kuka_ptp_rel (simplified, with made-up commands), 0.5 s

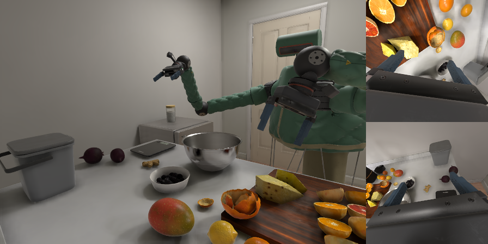R joints 72 22 -43 107 -116 69 17, 813 87 1299, 52 75 -42, 82 -58 -2, 110. L joints 93 113 -74 133 86 -83 -64, 449 641 1126, 42 12 -90, 90 8 43, 110. Torso joints 636. Camera 712 1186 1283, 1 -98 -20, -100 0 -5

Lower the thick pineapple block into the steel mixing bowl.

R: PTP_REL {A1 -0.21, A2 -0.08, A3 0.22, A4 0.17, A5 -0.17, A6 0.18, A7 -0.02}
L: PTP_REL {A1 4.16, A2 -7.04, A3 -10.02, A4 -4.11, A5 4.33, A6 -10.68, A7 26.92}
SET_torso({t1 1.1})
